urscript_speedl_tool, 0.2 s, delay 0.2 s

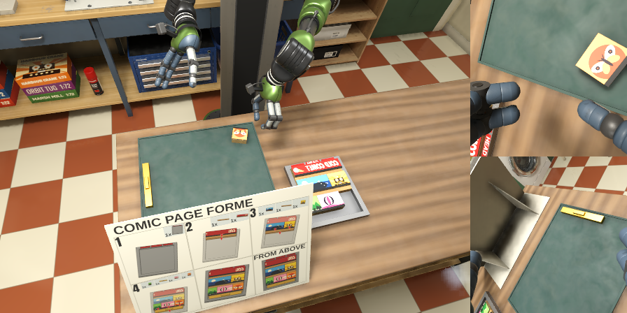R -136 537 598, -20 56 -81, -68 51 52, 126, tips 0 -75 146, 12 74 147, -12 74 147. L 110 696 592, -17 86 -48, -38 39 84, 48, tips 0 33 129, 12 -32 131, -12 -32 131. Base. Camera 794, 3 83 56, 100 -4 0

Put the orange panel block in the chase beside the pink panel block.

speedl(in_tool([0.003, 0.003, 0.004, 0.00, 0.00, 0.00]), a=5) # right
rq_move(0) # right
set_thumb([0.000, 0.000, 0.000]) # right
set_index([0.000, 0.000, 0.000]) # right
set_middle([0.000, 0.000, 0.000]) # right
speedl(in_tool([0.023, 0.025, 0.059, -0.42, -0.26, 0.34]), a=5) # left
rq_move(157) # left
set_thumb([0.000, 0.000, 0.000]) # left
set_index([0.000, 0.000, 0.000]) # left
set_middle([0.000, 0.000, 0.000]) # left
set_base([0.000, 0.000, 0.00])
